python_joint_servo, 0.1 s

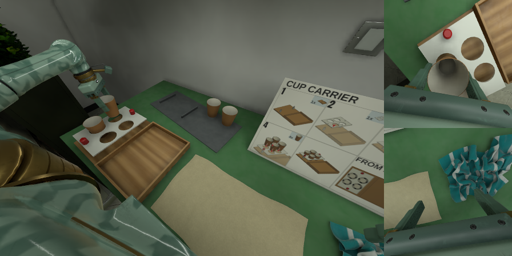R joints 85 67 -60 132 145 -133 113, 380 -283 176, 0 0 -100, 0 -100 0, 110. L joints 108 100 -92 83 131 -109 -27, 355 644 141, 11 -11 -99, -71 -71 -1, 68. Torso joints 253. Base. Head 34 46. Camera 169 46 489, 57 39 -72, 56 -83 0
right.servo_j([1.487, 1.175, -1.045, 2.308, 2.530, -2.328, 1.978])
right.gripper.move(0.110)
left.servo_j([1.883, 1.749, -1.608, 1.452, 2.287, -1.899, -0.467])
left.gripper.move(0.068)
torso.move(0.253)
base.move(0.000, 0.000, 0.000)
head.move(0.600, 0.801)

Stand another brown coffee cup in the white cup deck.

left.servo_j([1.880, 1.749, -1.615, 1.454, 2.282, -1.886, -0.473])
left.gripper.move(0.066)
